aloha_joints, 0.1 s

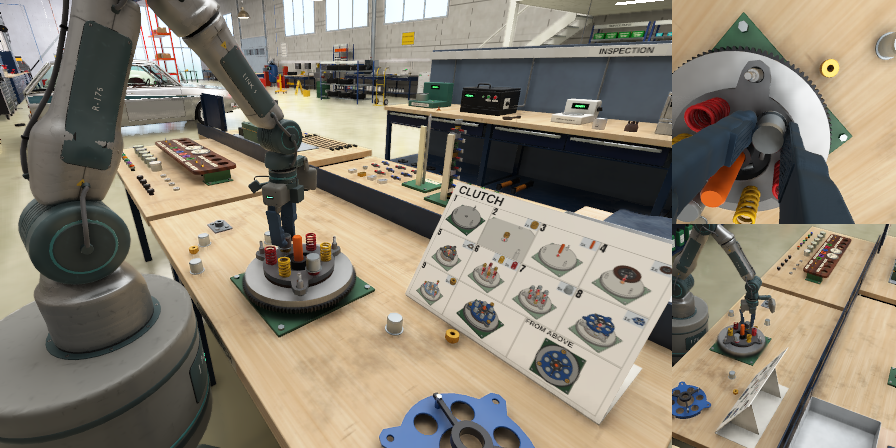R joints -28 17 128 -1 35 70, 393 187 102, 1 0 -100, 66 75 0, 30. Torso joints 129. Base. Camera 269 -588 494, 28 86 -42, 95 -31 -1
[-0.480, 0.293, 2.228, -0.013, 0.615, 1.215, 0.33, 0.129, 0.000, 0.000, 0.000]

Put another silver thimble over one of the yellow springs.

[-0.480, 0.293, 2.227, -0.013, 0.615, 1.216, 0.44, 0.129, 0.000, 0.000, 0.000]
